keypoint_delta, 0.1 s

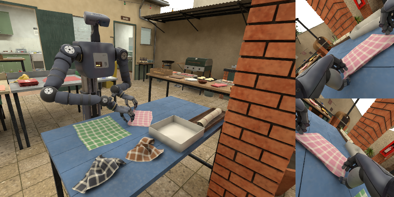R -112 495 965, 33 94 4, 94 -34 11, 23, tips 15 28 125, 21 66 125, 4 66 125, -12 66 122, -27 68 109. L -108 496 1185, 33 94 -5, -93 33 15, 23, tips 15 -28 124, 21 -66 126, 4 -66 125, -13 -66 122, -27 -68 110. Base. Camera 529, 1 32 95, 100 -4 0

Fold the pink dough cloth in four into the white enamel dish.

R498482501486502498496502499t500500500i500500500m500500500r500500500l500500500 L498481499495500501488506502t500501500i500500500m500499500r500500500l499501500 B500500500
